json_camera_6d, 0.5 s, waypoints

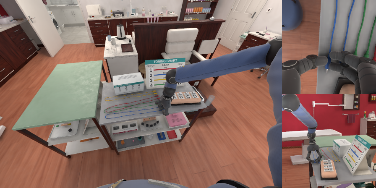R 181 136 890, -1 62 78, -22 -76 61, 3, tips 0 -15 158, 15 10 160, -15 12 160. Base. Camera 742, 0 -70 -71
{"arm": {"position": [0.181, 0.136, 0.890], "rotation": [-0.976, 0.164, -0.147, -0.220, -0.765, 0.606], "gripper": 0.003, "thumb": [0.000, -0.015, 0.158], "index": [0.015, 0.010, 0.160], "middle": [-0.015, 0.012, 0.160]}, "base": [0.000, 0.000, 0.000]}

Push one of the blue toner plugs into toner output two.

{"arm": {"position": [0.105, 0.071, 0.860], "rotation": [-0.709, 0.534, -0.459, -0.705, -0.550, 0.448], "gripper": 0.001, "thumb": [0.000, -0.010, 0.156], "index": [0.015, 0.006, 0.158], "middle": [-0.015, 0.008, 0.159]}, "base": [0.000, 0.000, 0.000]}
